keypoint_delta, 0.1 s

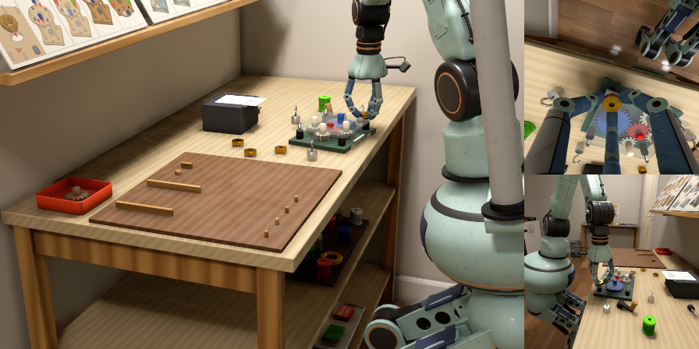R 255 494 1720, 1 100 0, -58 0 -82, 25, tips 0 -20 147, 18 10 146, -17 11 147. Base. Camera 554, 0 36 93, 100 1 0

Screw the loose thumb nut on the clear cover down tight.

R501500500498500477499500523t500511495i487494493m513490493 B500500500
